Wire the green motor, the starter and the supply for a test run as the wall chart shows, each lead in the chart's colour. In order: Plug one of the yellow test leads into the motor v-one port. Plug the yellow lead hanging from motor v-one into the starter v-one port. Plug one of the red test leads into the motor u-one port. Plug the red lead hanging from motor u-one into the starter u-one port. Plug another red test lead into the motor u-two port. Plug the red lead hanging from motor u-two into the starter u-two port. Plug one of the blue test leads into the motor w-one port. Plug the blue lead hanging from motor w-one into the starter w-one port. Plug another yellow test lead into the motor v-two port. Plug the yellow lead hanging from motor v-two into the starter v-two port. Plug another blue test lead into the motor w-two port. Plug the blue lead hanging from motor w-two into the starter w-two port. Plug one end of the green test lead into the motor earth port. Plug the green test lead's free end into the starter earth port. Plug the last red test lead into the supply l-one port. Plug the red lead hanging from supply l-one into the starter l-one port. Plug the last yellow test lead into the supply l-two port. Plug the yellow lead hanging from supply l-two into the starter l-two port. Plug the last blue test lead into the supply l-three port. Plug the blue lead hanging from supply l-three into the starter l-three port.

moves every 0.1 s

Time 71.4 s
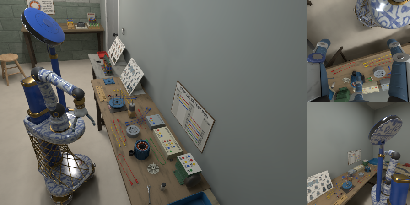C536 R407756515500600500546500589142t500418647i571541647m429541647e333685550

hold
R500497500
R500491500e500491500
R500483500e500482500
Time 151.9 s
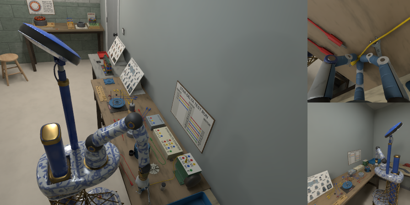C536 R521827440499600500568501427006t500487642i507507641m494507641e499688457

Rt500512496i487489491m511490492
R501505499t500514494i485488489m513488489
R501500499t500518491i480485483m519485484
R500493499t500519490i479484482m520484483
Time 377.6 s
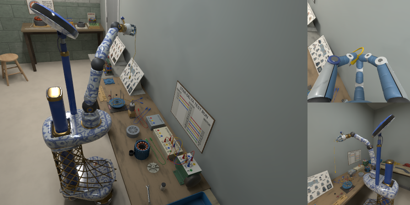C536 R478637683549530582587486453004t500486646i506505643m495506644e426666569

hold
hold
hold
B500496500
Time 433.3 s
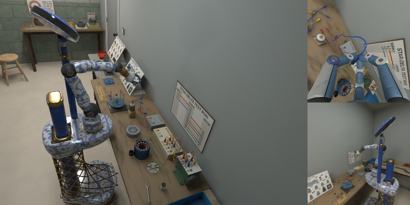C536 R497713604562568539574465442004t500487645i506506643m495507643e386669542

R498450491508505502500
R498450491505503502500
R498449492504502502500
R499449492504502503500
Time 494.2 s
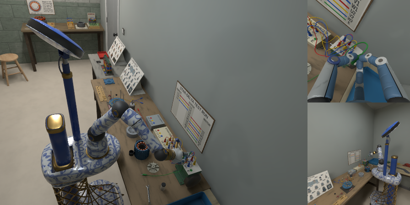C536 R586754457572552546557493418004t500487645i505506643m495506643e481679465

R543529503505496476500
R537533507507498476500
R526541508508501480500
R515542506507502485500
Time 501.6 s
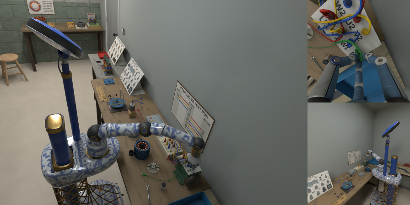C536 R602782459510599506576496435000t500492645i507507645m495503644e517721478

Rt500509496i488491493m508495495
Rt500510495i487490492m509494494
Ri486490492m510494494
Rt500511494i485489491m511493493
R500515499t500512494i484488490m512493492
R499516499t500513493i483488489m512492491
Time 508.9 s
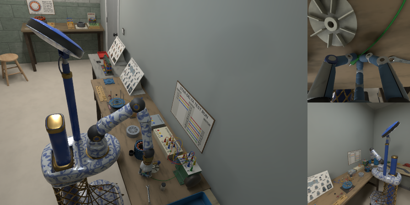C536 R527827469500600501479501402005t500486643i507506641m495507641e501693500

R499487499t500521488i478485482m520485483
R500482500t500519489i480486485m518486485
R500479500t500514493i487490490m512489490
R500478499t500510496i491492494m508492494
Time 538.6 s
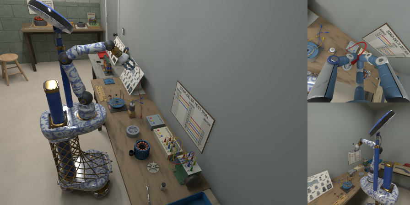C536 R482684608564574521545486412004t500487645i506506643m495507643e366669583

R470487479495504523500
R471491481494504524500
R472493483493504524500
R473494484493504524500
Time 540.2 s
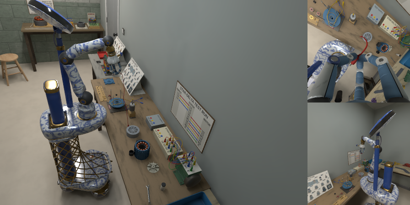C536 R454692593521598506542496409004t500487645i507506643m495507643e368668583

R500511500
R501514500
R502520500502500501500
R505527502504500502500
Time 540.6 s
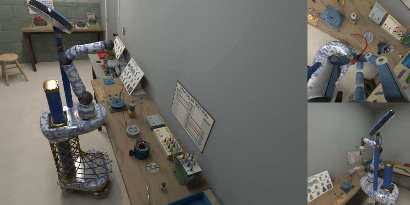C536 R454698593521598507541497409004t500487645i507506643m495507643e366669583

R510536503505499503500t500517491i485489489m514488489
R515543504506498502500t500520489i482487486m516487486
R520545504507498498500t500522487i479486483m519485483
R525543505508497494500t500523486i478485482m520484482
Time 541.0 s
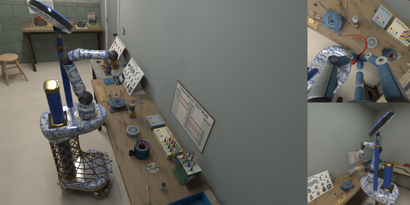C536 R461715595519597515543506410004t500487645i507506643m495507643e368668582

R528540505508497491500
R530539505507497489500t500523486
R530539505507497488500
R530538506507497488500
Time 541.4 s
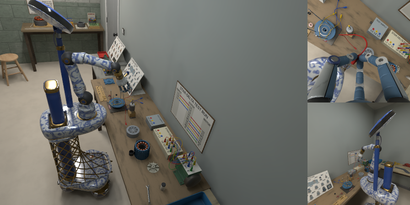C536 R475734598532591528549509413004t500487645i506506643m495507643e373666580

R531538506506497487500
R532538506506497487500
R531537506507497487500
R530536505507497488500
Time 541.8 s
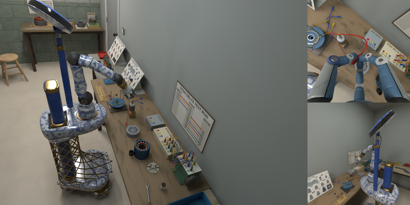C536 R487748601543583536554509416004t500487645i506506643m495507643e384664577

R526532504505498489500
R523528504504499490500
R520525503503499491500
R518522502503499493500
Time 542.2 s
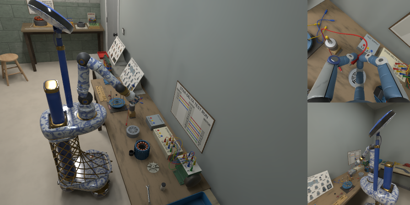C536 R498762603553573543557506418004t500487645i506506643m495507643e400664578

R512512501502499495500
hold
R500499500t500521488i481487485m518486485
Rt500516491i486490490m513489490
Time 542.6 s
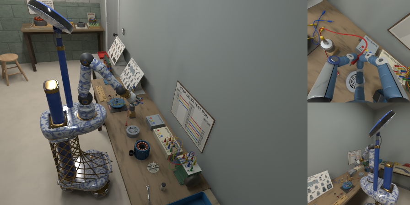C536 R500763603555571544558505419004t500487645i506506643m495507643e405664579

hold
hold
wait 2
R500499501
hold
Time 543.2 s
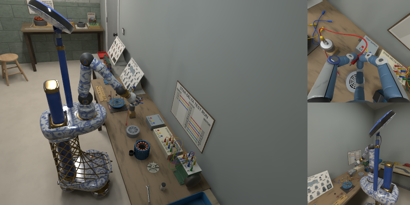C536 R500763603555571544558505419004t500487645i506506643m495507643e405664579

hold
hold
R508511502502499497500
R517522504504499494500
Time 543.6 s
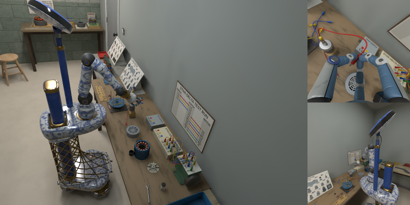C536 R502766604557568546559505419004t500487645i506506643m495507643e408664579

R525530505504499491500t500518490i485489488m514488488
R528533505505498489500t500520489i482487486m517486486
R530535505505498487500t500522487i479486483m520485483
R533537506505500486500t500523486i478485482m521484482e567535508
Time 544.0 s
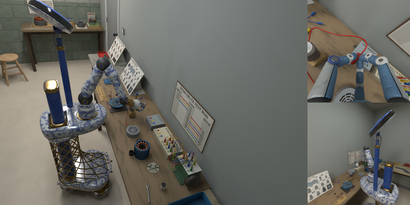C536 R515780606565556552562501421004t500487645i506506643m495507643e432672584

R534537508505501483500e566543509
R534535510505503481500m521484481
R533533514505505478500
R531530516504506477500
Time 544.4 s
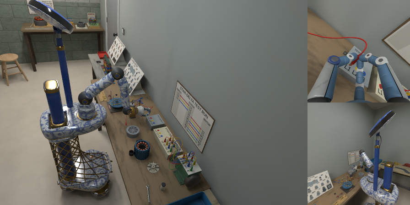C536 R529794611579533552557490419004t500487645i506506643m495507643e457691588

R520528511502506483500
R509524505501504490500
R502514502
R501506500t500521488i481486485m518485484
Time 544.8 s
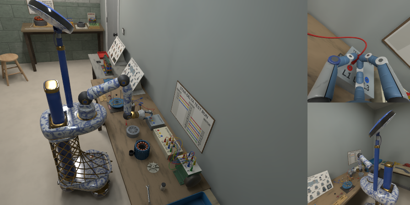C536 R533802613585522548552484416003t500487645i506506643m495507643e468707593

Rt500516491i486489490m513488489
hold
hold
hold
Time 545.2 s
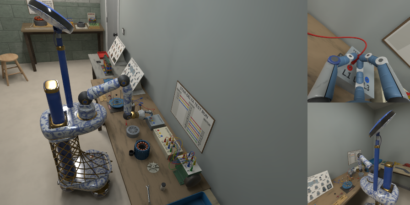C536 R533802613585521548552484416004t500487646i506506643m495507643e468708593

hold
hold
R503502497502500500500
R505505495
R504506496502500500500
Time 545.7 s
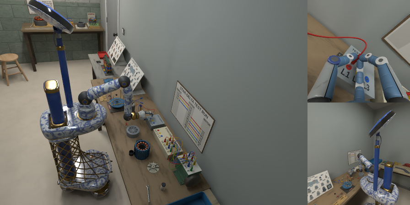C536 R534803612585521549552485416004t500487646i506506643m495507643e469709592

R501504499
hold
hold
R500500500
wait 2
R501500500500501502500
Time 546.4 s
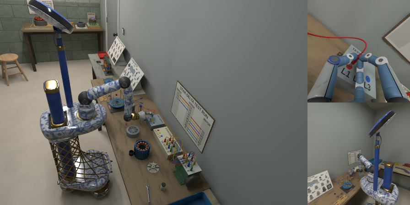C536 R535804612585520549552486416004t500487646i506506643m495507643e470711591

R501501500499501504500
R501502500499500504500
R502503500500500502500
R502503500
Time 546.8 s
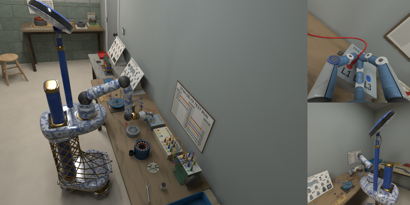C536 R535805612584524548552488415004t500487646i506506643m495507643e469710591

R501503500
Rt500519489i483487486m516487486
R500503500t500521487i480486483m518485484
R500503500t500523486i477484481m520484482
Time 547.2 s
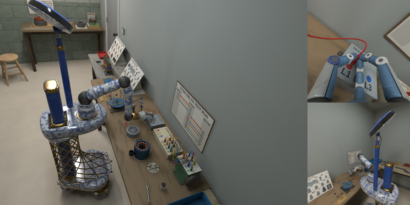C536 R536805612584524548552488415004t500487645i507506644m496507643e470710591

hold
R500503499
Rm520484481
hold
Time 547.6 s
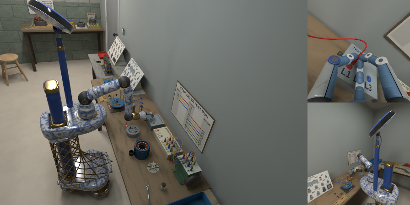C536 R536805612584524548552488415004t500488645i507507644m496507643e470710591

hold
hold
hold
hold
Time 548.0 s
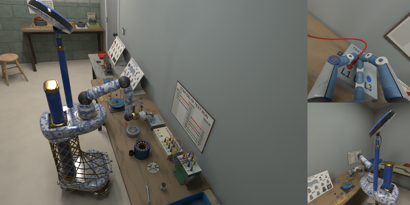C536 R536805612584524548552488415004t500488645i507507644m496507643e470710591

R498504499498500503500t500524485i476484479m522483480
R496504498496500506500t500525484i475483477m523482478
R494506498495500508500
R494507497495500508500
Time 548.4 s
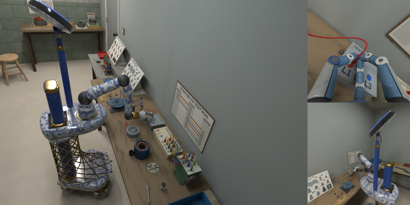C536 R535806612583530547552488416004t500488645i507506643m496507643e468707592

R495509497496500507500
R496510497497500505500
hold
Rt500526483i474483478
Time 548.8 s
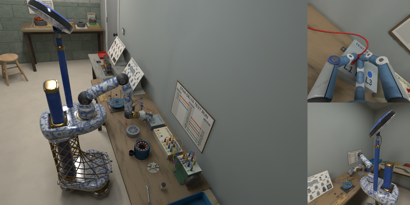C536 R534806611581535546553489416004t500488645i508506643m497507643e466705592

hold
hold
hold
hold
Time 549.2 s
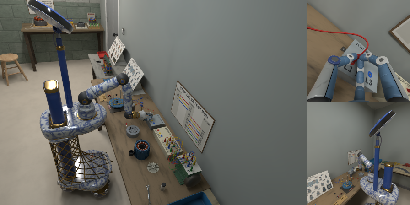C536 R534806611581535546553489416004t500488645i508506643m497507643e466705592

hold
Rm523483478
R499504500t500522486i477485482m519485482
R500500500497500504500t500511494i489492493m507492493
R501497501491499511500t500498500i504500502m493501502
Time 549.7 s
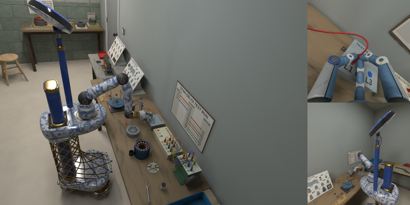C536 R534806611581537546553489416004t500488645i507506643m497508643e465703592

R501496502485497519500t500494501i509503503m488503503
R500495502482497523500t500494501i510503504m489503503
R501494501481497523500t500495501i510503503m493501502
R501494500485497517500t500499501i504501502
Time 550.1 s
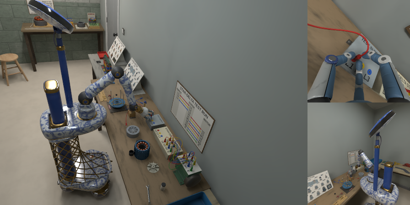C536 R533805612563568537560487421021t500481647i517509647m486509646e455690593

R502495498491499511500i499500500
R501498500494499508500t500501500
R500499501495498507500
R499499502495498507500
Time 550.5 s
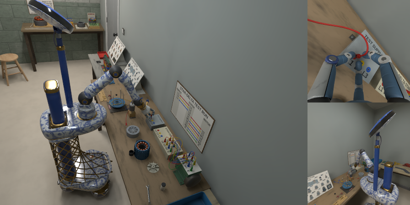C536 R533805612552579531564487424020t500482647i516509647m485509646e453688587

R502497501496499506500
R503496501496499505500e501500494
R502498500495499506500e498500521
R501499501493498511500e496503547
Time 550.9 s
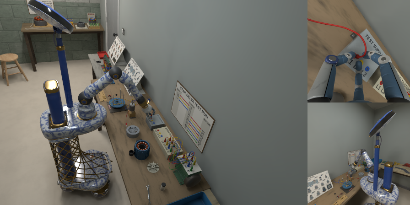C536 R534804612546585527566488426020t500482647i516509647m485509646e454687586

R501498501490498515500
R501497500488497517500
R502496501486496520500
R502496501486496521500
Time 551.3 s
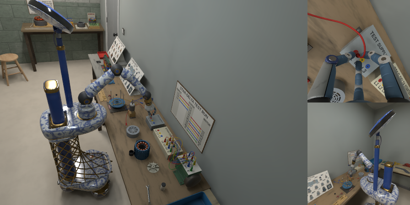C536 R534803612522597514572494431020t500482647i516509647m485509646e454694606

R501498501490498514500
hold
hold
hold
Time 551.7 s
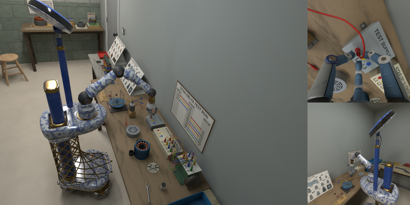C536 R533802612510599505574497433020t500482647i516509647m485509646e456699611

hold
Rt500501500
Rt500506500i495497500m504498500
hold
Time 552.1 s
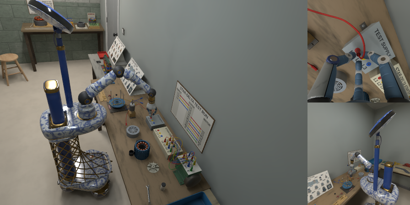C536 R533802612510599505574497433015t500485647i514508647m486508647e456699611

Rt500506500i495497500m504498500
Rt500504500i496498500m504498500
Rt500505498i494497497m505497498
Rt500511494i486492491m514492492
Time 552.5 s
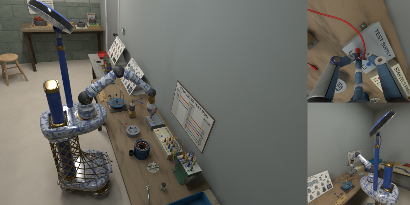C536 R533802612510599506574497433004t500490646i509506646m492505646e456699611

Rt500515492i482489488m517490489
Rt500512494i485490491m511493493
R500499501m507496495
R500500503t500506497i492493495m502499499
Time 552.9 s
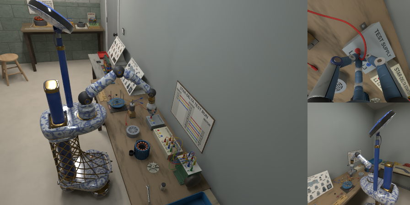C536 R533802613509599506574497433000t500492646i506507646m497502642e456699611

R500503503i494493496m501499499
R500506501t500505498i495494497m499500500
R499509500t500504498i496494497
R499513500
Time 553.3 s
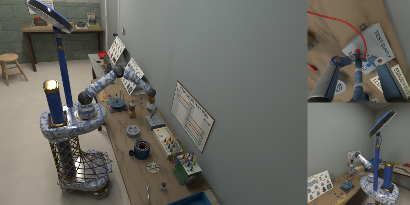C536 R534803613511599506574496433000t500492646i506507645m496502643e457699611

R499516501t500505498m501500500
R499519500t500507497i492492496m504498498
R498520500t500511494i488489492m508495495
Rt500512494i486488491m510494494
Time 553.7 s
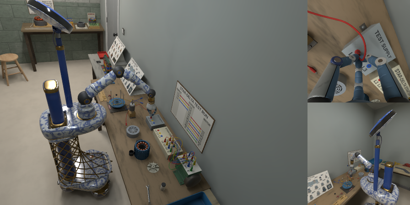C536 R533805613511599506574496433000t500493645i504507643m496502642e457700611

Rt500512494i486488491m511493493
Rt500514492i484487489m513492491
Rm514492491
R500509501t500511494i487489491m511494493
R500502500t500499498i499496498m499500499
